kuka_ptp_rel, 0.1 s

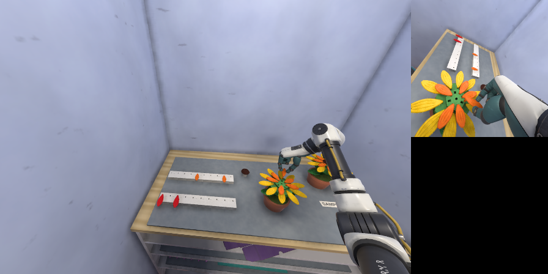R joints 41 49 76 78 -103 -51, 485 -469 206, -6 4 -100, 60 80 0, 4, tips 15 33 124, 16 59 125, 7 44 66, -10 41 59, -21 40 54. Torso joints 393. Base. Head -10 31. Camera 87 -22 678, 84 -14 -53, -17 -99 0

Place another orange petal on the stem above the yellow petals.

PTP_REL {A1 0.34, A2 -0.30, A3 -0.80, A4 -0.23, A5 -0.38, A6 -1.07}
GRIP(0.0)
